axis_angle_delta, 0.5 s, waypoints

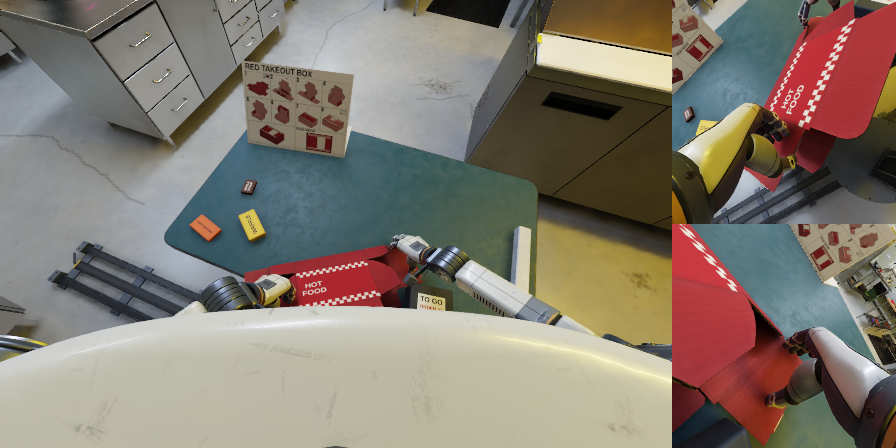R 405 -215 767, 1 0 -100, 87 49 0, 81, tips 14 0 125, 21 98 125, 4 94 125, -12 99 122, -28 99 105. L 235 139 870, -29 -2 -96, -87 43 25, 30, tips 15 -24 124, 21 -69 125, 4 -69 125, -12 -71 122, -28 -72 109. Base. Head 0 62. Camera 112 2 1561, 47 0 -88, 0 -100 0

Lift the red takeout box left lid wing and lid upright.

right position: -0.6 -0.4 -1.5; rotation: 0.16 0.94 0.32 0.2; gripper: 8.7; thumb: 0.1 -0.4 -0.1; index: 0.0 0.0 0.0; middle: 0.0 0.3 0.1; ring: 0.0 0.0 0.0; little: 0.0 0.1 0.0
left position: 7.9 1.6 6.0; rotation: 0.65 0.39 -0.65 4.9; gripper: 3.0; thumb: 0.0 0.0 0.0; index: 0.0 -0.1 0.0; middle: 0.0 0.0 0.0; ring: 0.0 0.0 0.0; little: 0.0 0.0 0.0
base: 0.0 0.0 0.0
